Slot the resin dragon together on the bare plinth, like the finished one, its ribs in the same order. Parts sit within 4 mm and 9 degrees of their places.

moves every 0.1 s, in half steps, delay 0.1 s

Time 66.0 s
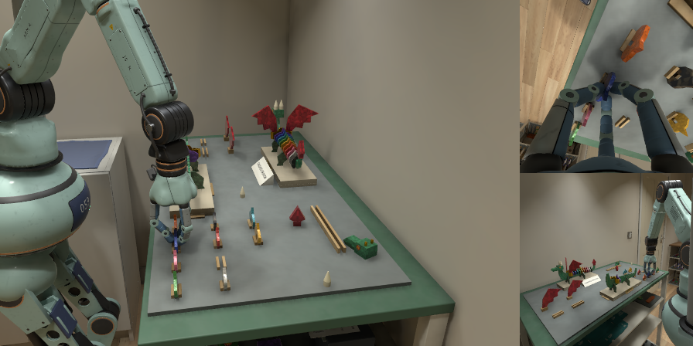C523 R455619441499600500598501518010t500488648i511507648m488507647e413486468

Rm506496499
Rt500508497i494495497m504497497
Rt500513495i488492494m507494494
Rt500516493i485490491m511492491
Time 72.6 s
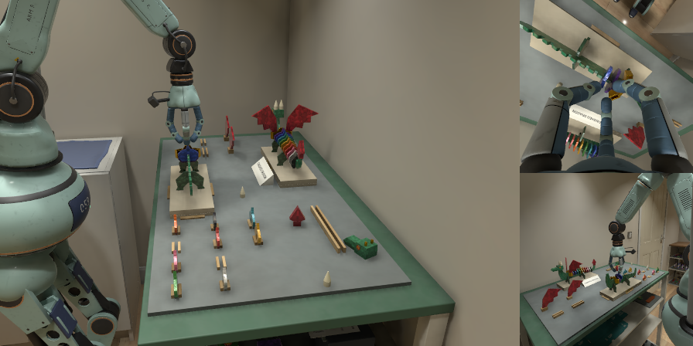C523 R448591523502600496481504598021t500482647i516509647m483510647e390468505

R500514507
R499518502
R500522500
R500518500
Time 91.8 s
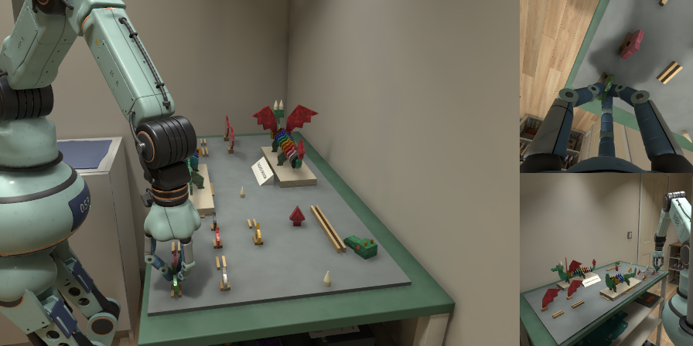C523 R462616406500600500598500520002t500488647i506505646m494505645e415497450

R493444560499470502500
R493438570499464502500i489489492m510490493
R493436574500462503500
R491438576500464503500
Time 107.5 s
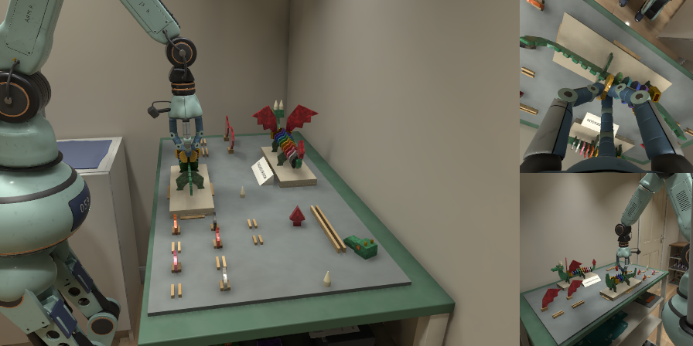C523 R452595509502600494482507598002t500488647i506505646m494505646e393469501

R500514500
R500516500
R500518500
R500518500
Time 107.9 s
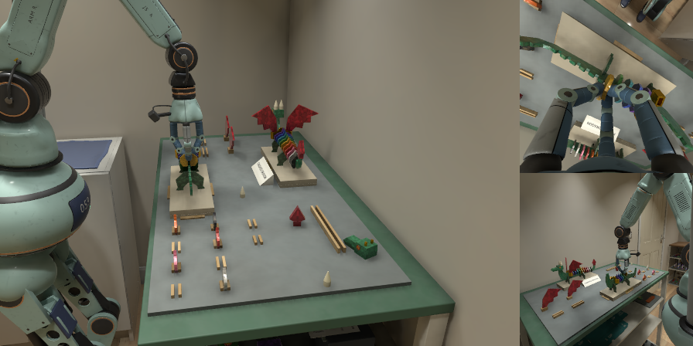C523 R452598509502600492483508598002t500488647i506505646m494505646e395470502

R500518500
R500514500
hold
hold
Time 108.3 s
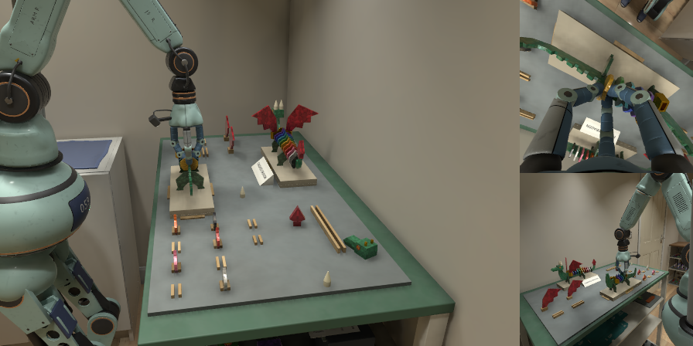C523 R452601509502600492483508598002t500488647i506504646m494505646e397471502

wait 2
Rt500507497i493496496m507495496
Rt500501500i499500500m501500500
Rt500498500i502501500m498501500
Rt500496500i504502500m496502500
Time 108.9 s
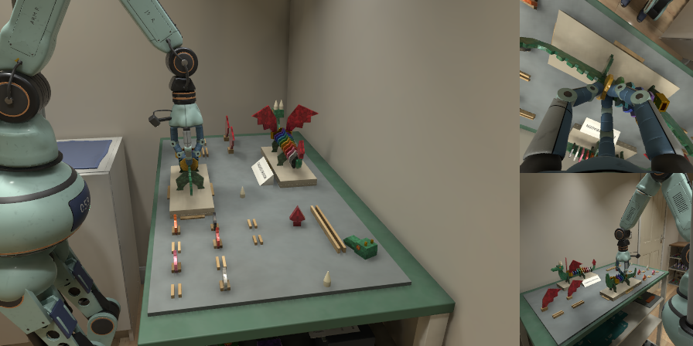C523 R452601509502600492483508598004t500486647i506505646m493505646e397471502

Rt500495499i508505500m494503500
Rt500495499i510505501m494503501
Rt500498500i511506502m493504501
Rt500501500i509505502m494504501
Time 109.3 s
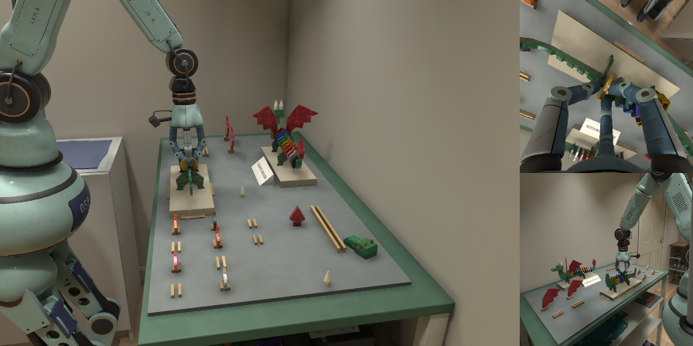C523 R452601508502600492483508598015t500481646i512506645m488506646e397471502

R499492502i507505502m494504501
R499474502
R499462504i501502501
R498460509504498501500i497499500m501500500
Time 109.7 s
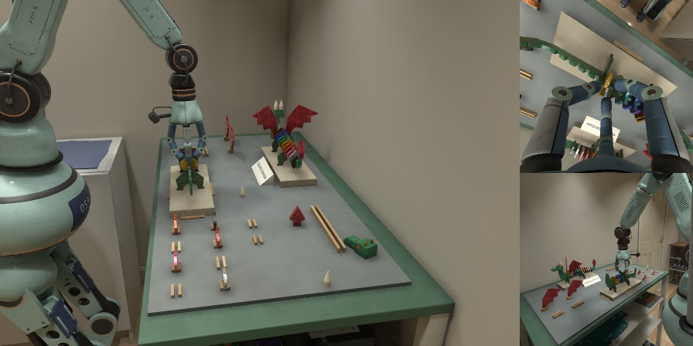C523 R452598509502600492483508598025t500482647i520511647m482510647e396470502

R499474512509498504500i496498500m502499500
R499490514511498506500i496498499m503499500
R499506512508500503500m502499500
R499516504
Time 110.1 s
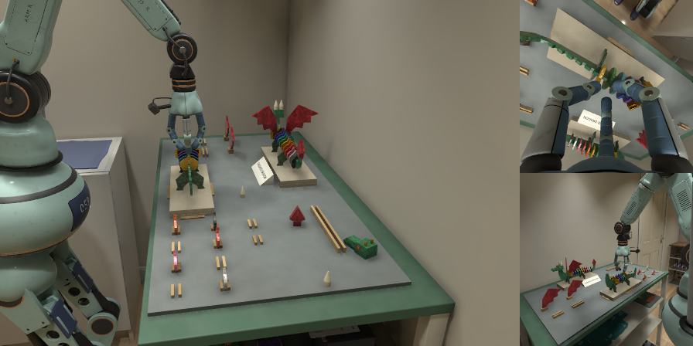C523 R451593512500600498481502598021t500482647i516509647m484509647e392468501

R499520502502500501500
R500524500
R501520498
hold
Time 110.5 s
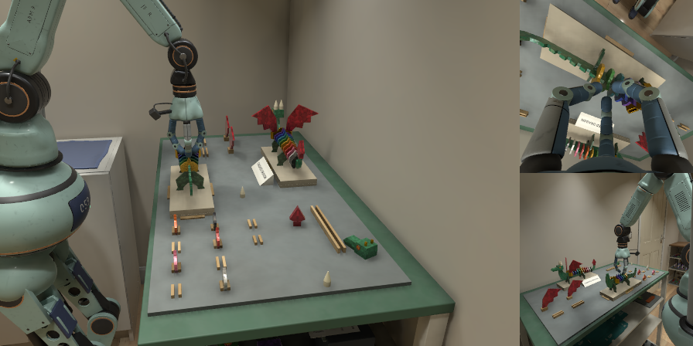C523 R451597512499600499481501598018t500485645i516509646m485509647e395469501

Rt500497502
Rt500496502
Rt500495503
hold
Rt500494503
Rt500494503
hold
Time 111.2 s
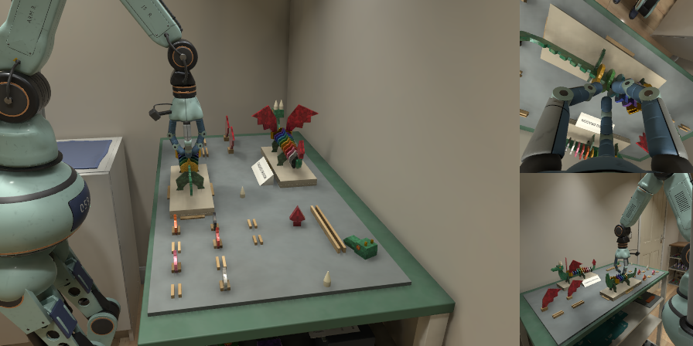C523 R451597512500600499481501598018t500485646i516509646m485509647e395470502

R501500498t500489503i503501500m497502500
R501486496500502500500t500488503
R499480484500510500500t500490502m497501500
R501486468500522500500t500500499
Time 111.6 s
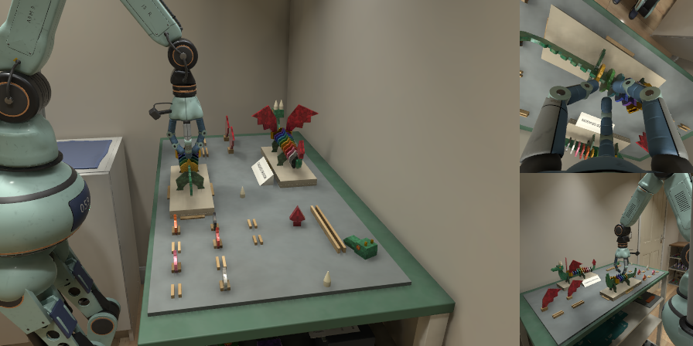C523 R451596512499600499482501598027t500476648i517510646m483510647e394469501

R500496456500532500500t500505498
R502500450500536500500
R502500447500536500500
R499500447500536500500t500502500
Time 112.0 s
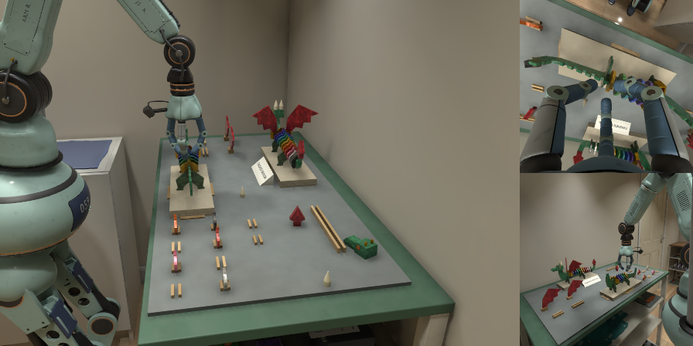C523 R451594503499600499503501600027t500477647i518510646m482510647e392468498

R499500447500538500500t500501500
R501500448500538500500
R502500447500538500500
R502500447498536499500
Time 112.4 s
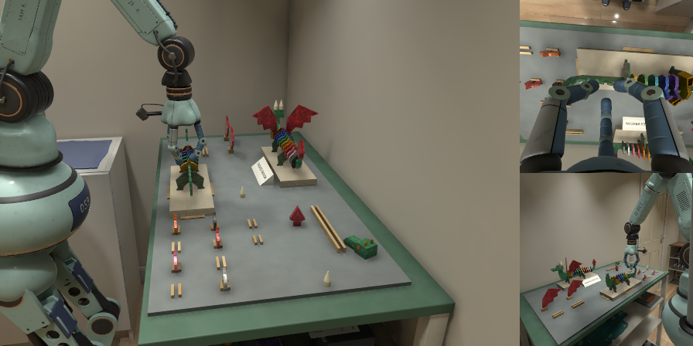C523 R451594492499600500531500595026t500479647i518510646m482510647e392468495

R500500446498536499500
R501500448500536500500
R501500448500536500500
R502500447500536500500
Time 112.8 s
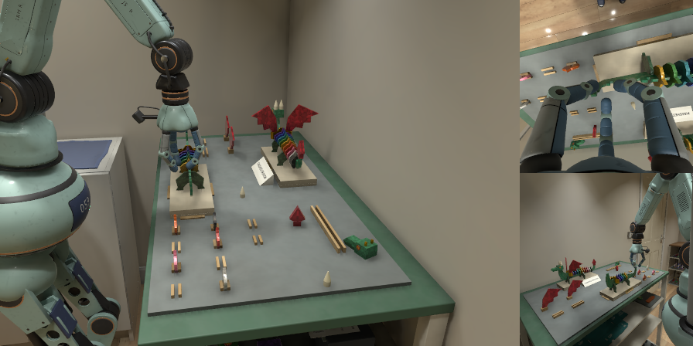C523 R452594480500600500556500583026t500479647i518510646m482510647e393469491

R501504448500536500500
R500510453497538500500
R501516458497538500500
R502522464500536500500
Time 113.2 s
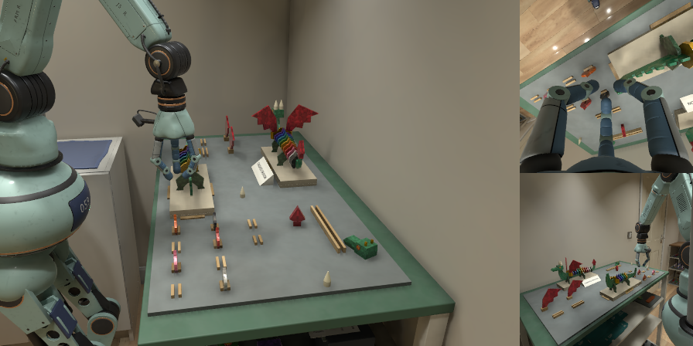C523 R452595469500600500577500564026t500479647i518510646m482510647e395470487

R501530468500536500500
R500540473498536499500
R499544477498536499500
R499544482500534500500
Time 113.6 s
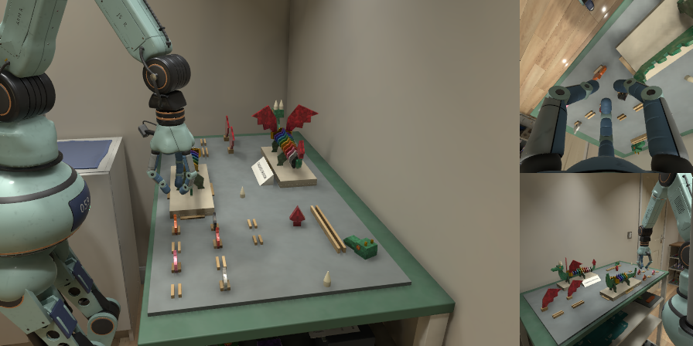C523 R452601462500600500591500541026t500479647i518510646m482510647e400473483

R501536486500528500500
R500526490500520500500
R499514494498510499500
hold
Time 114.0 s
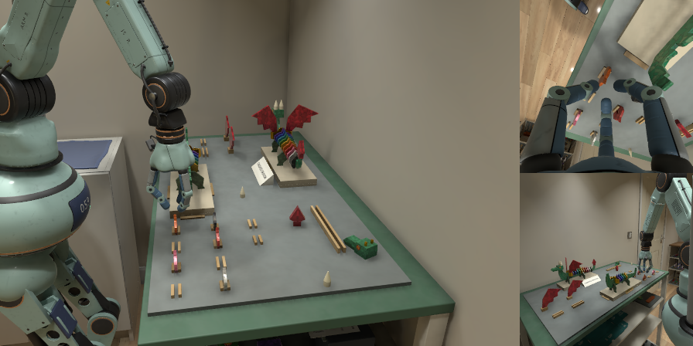C523 R452609459500600500598500520026t500479647i518510646m482510647e405476480

R500500500
R500500500500500500500
hold
R500500500
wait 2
R502512501
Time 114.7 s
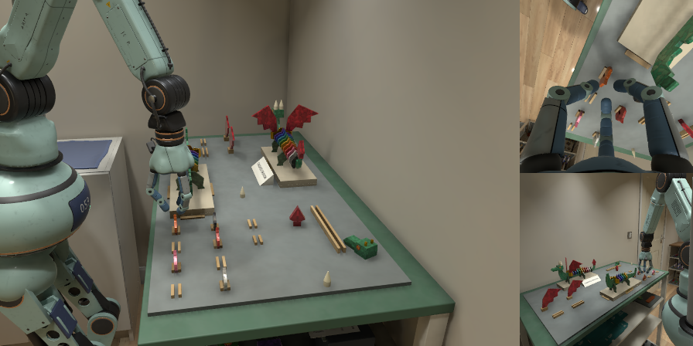C523 R452610458500600500598500519026t500479647i518510646m482510647e406477479

R502524501502502501500
R500532500
R500534500
R500532500
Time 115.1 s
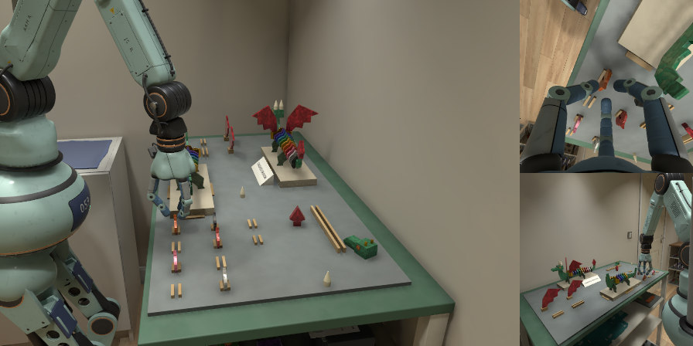C523 R452614458499600500598501518026t500479647i518510646m482510647e409479478

R500524500
R500512500
hold
hold
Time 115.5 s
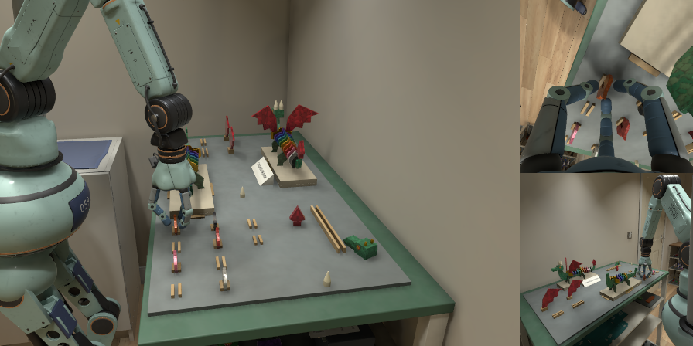C523 R452619458499600500598501518026t500479647i518510646m482510647e412482477

R500500500t500505500i496498500m505498500
hold
Rt500505500i496498500m505498500
Rt500505500i496498500m505497500
Rt500505500i496498500m504497500
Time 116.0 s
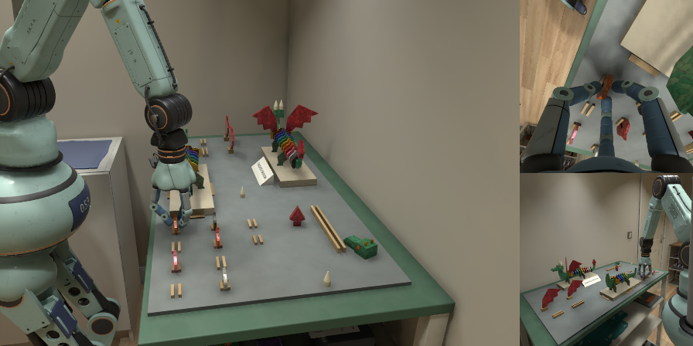C523 R452619458499600500598501518018t500484647i515508646m486509647e412482477

Rt500505500i496498500m505497500
Rt500501500i496498500m505497500
Ri495497500m500499500
Ri495497500
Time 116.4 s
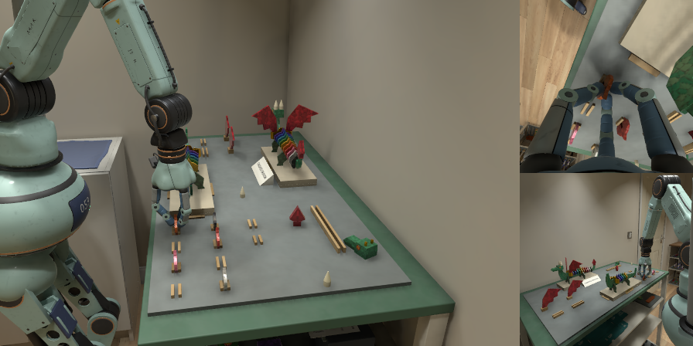C523 R452619458499600500598501518010t500487647i512507647m490507648e412482477

Ri495496499m499500499
Ri494496499
Rt500507497i494496496m507495496
Rt500512494i490493492m513492493
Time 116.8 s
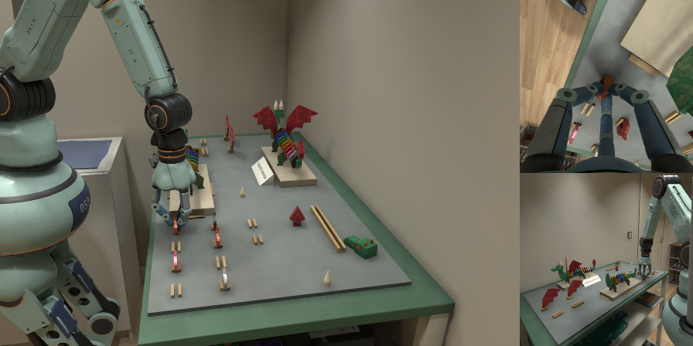C523 R452619458499600500598501518008t500486648i507505648m490506647e412482477

Rt500515493i487491490m516490491
Rt500514493i488490491m513491492
Rm511492493
R500490500t500513493
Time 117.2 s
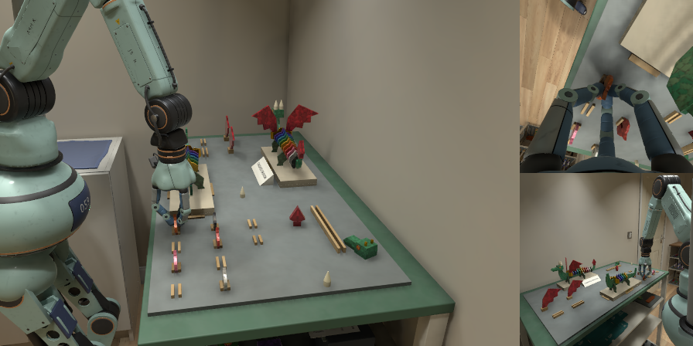C523 R452619458499600500598501518002t500488647i506505646m494505646e412482477

R500472500m511491492
R499460502500496500500
R499456504500486500500
R501454508500476500500i489489491
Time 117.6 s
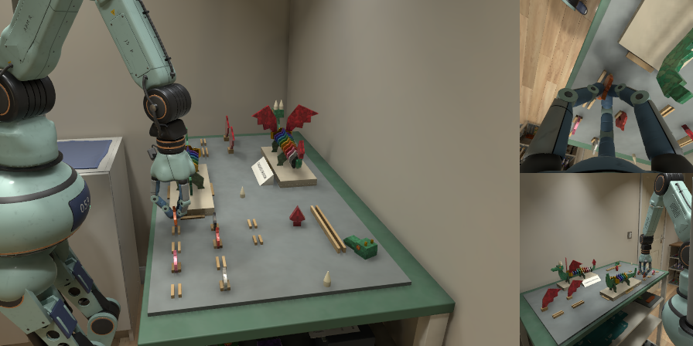C523 R452613459499600500598500521002t500488647i506505646m494505645e409479478

R502448511499468502500
R501446513499462502500
R499444512499462502500m510491493
R499448514500462503500
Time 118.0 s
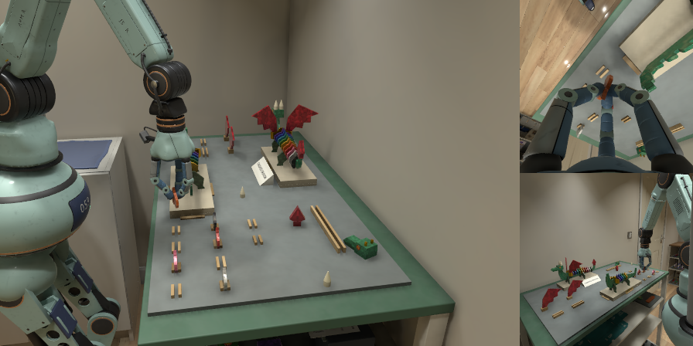C523 R452602461499600500590501544002t500488647i506504646m494505645e401474482

R500452520500460503500
R501460526499462502500i490488492m510490493
R500466530500462500500
R501474536500462500500
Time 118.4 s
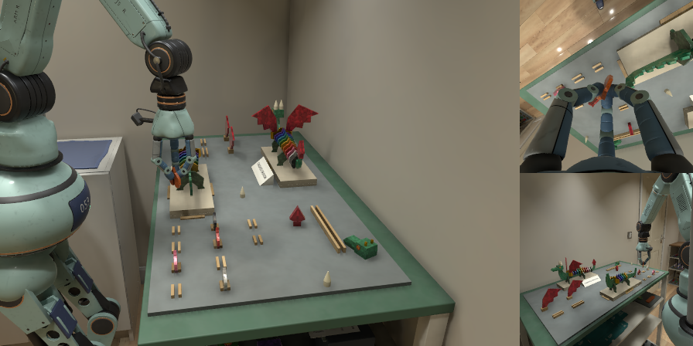C523 R452592466498600499573502568002t500488647i506504646m494504645e394470486

R502480541499462502500
R502488548499462502500
R501494553499462502500
R500496554500462500500m509490493
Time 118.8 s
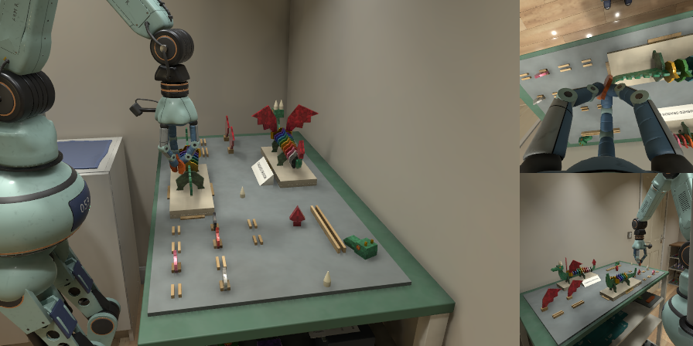C523 R452588475498600497550503586002t500487647i506504646m494504645e390468490

R500500557500462500500
R500504557500462500500
R500508557500462500500
R501512556500462500500
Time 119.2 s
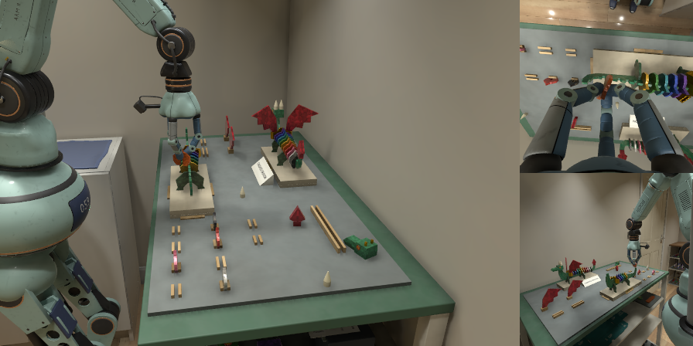C523 R452588487499600496524504597002t500487647i506504646m494504645e389467494

R501518553500460500500i491488492m508490493
R500522550500462500500
R502524548500464500500
R500522540500470500500
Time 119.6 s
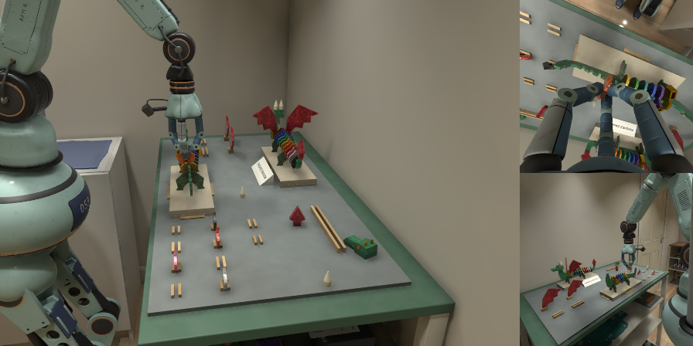C523 R452592499500600495495505600002t500487647i506503646m494504645e391468497

R500516527500480500500t501515492m507491494
R499508514500488500500
hold
hold
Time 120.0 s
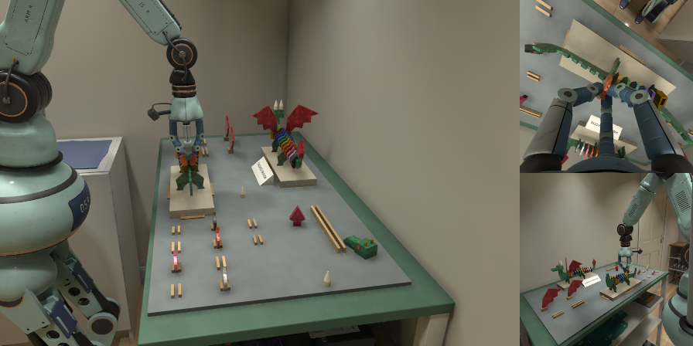C523 R452595504501600495481505598002t500487647i506504646m494504645e394469499

R500500500
hold
Rt501515492i492488493m506490495
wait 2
R502504501500504497500
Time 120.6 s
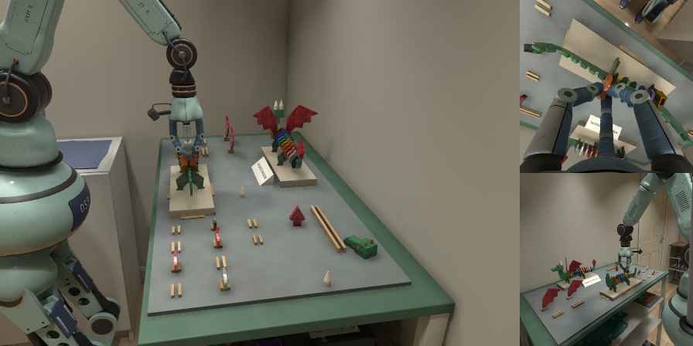C523 R452595504501600495481505598002t500487647i506503646m493504646e394469499

R500510503498506496500
R500514503
R502514501
R500516500
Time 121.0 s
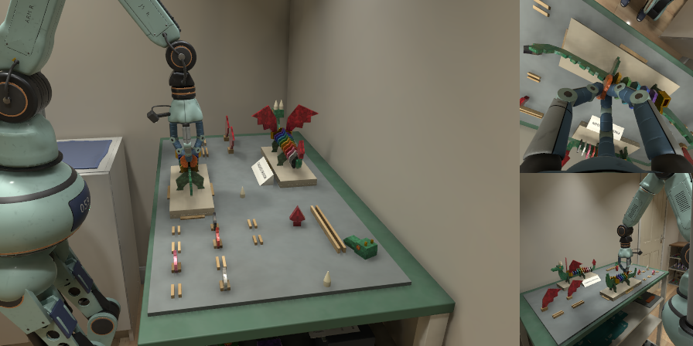C523 R453597504502600494484506599002t500487647i506503646m493504646e395469500

R498518499
R498518499
R500520500
hold
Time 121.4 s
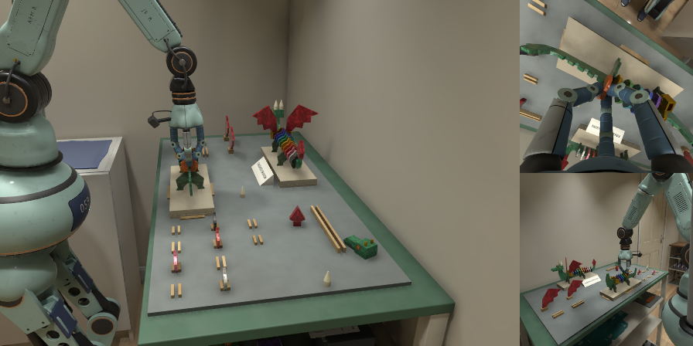C523 R453600504502600494484506599002t500487647i506503646m493504646e397471500

R500508500
hold
Rt501515492i492489493m505489495
hold
hold
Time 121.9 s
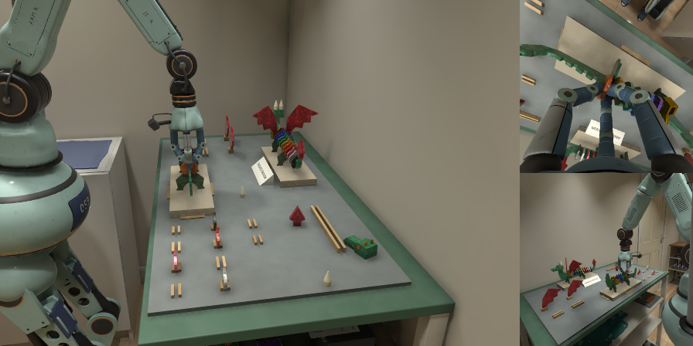C523 R453602504502600494484506599002t500487647i506503646m493504646e398471500

Rt500508496i496494497m503495498
Rt500501500i500500501m501500500
Rt500498500i502501500m498501500
Rt500496500i504502500m496502500
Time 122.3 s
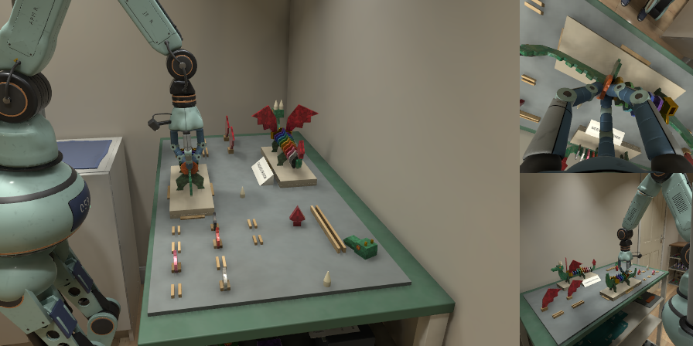C523 R453602504502600494484506599004t500485648i506503646m493504646e398471500

Rt500495499i509505500m493504500
Rt500496499i511506501
Rt500499499i512507502m493505501
Rt500502499i510507502
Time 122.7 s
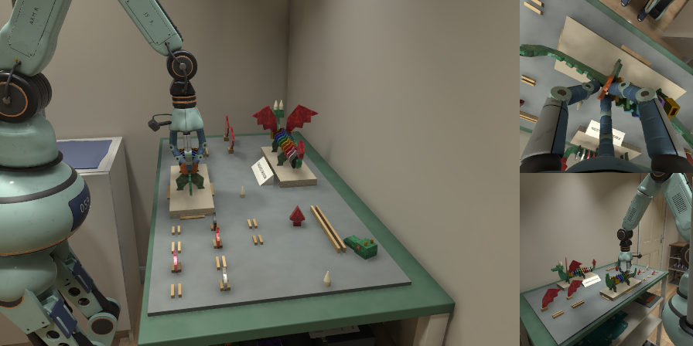C523 R453602504502600494484506599016t500480647i513506645m487506645e398471500

R499490502t500502500i507506502m496504501
R500474503i504505502m497503501
R499462504502500501500m499501501
R498460506503500502500i497499500m501499500
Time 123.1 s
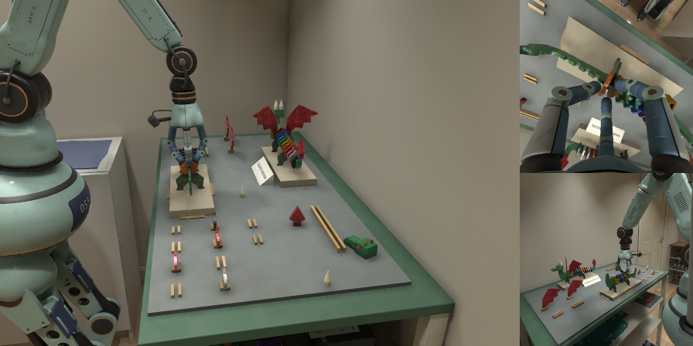C523 R453599504502600494484506599025t500482647i520512647m483510646e396470500

R498472509508498503500i495497500
R499490514509496504500m502499500
R501506513508498503500
R499518504
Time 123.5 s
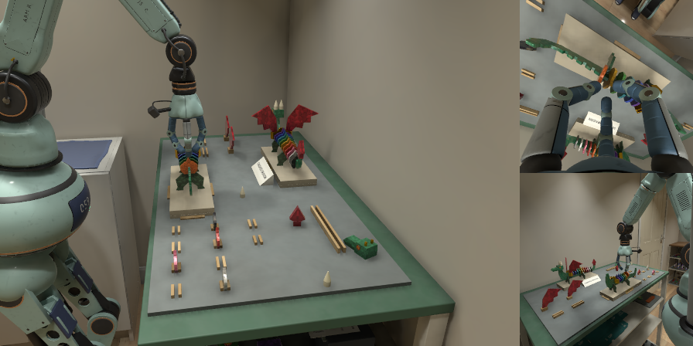C523 R452594507500600499482501598021t500482647i516510647m484509647e393469499

R498520499i499499499
R498522499
R499520502
hold
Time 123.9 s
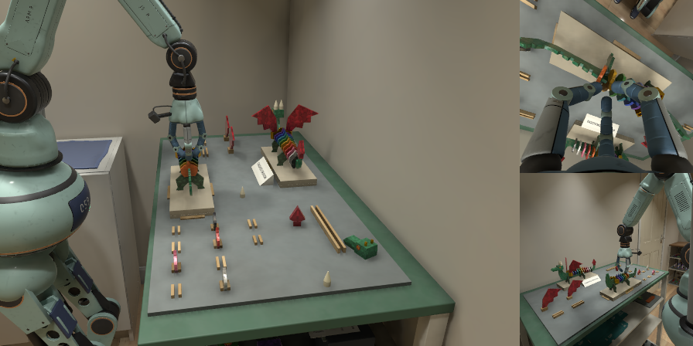C523 R452597507500600500482500598018t500484646i515509646m485509647e395470500

R500506500t500498502
Rt500496502
hold
hold
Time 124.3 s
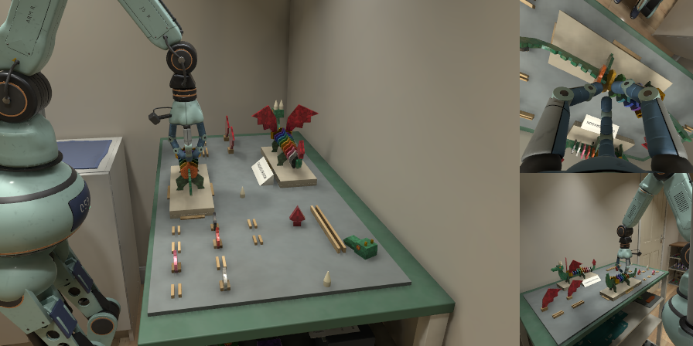C523 R452598507500600500482500598017t500485646i515509646m485509647e396470500

Rt500495503
R500498503t500490503i504502501m496502500
R500482510500504500500t500488503
R503470530502512501500t500490501i504502500
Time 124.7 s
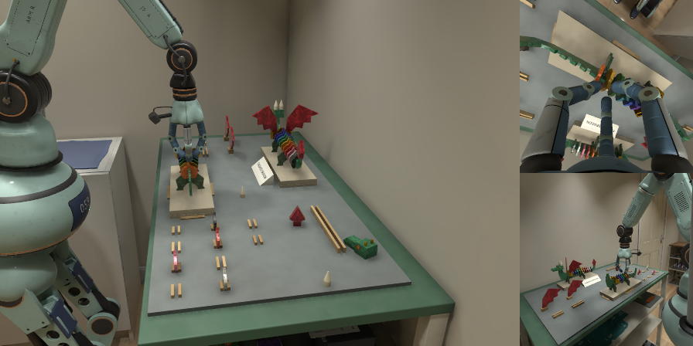C523 R452597508500600500483500599024t500479648i516509647m483510647e395470500

R508462556502524501500t500500499
R512464578499532502500t500504499
R512472588499536502500t500505499
R514484592502536501500
